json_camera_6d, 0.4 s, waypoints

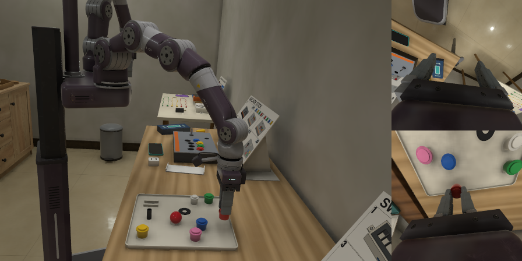R 83 216 885, -7 96 28, -9 -29 95, 23. L -367 -305 1677, -8 96 28, -41 -29 87, 94. Base. Camera 1380, 7 -96 -28
{"right": {"position": [0.083, 0.216, 0.885], "rotation": [-0.994, -0.038, -0.102, -0.087, -0.286, 0.954], "gripper": 0.023}, "left": {"position": [-0.367, -0.305, 1.677], "rotation": [-0.910, 0.051, -0.412, -0.409, -0.290, 0.865], "gripper": 0.094}, "base": [0.000, 0.000, 0.000]}

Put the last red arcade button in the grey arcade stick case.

{"right": {"position": [0.074, 0.150, 0.931], "rotation": [-0.994, -0.041, -0.103, -0.087, -0.290, 0.953], "gripper": 0.000}, "left": {"position": [-0.367, -0.305, 1.678], "rotation": [-0.910, 0.051, -0.412, -0.409, -0.290, 0.866], "gripper": 0.094}, "base": [0.000, 0.000, 0.000]}
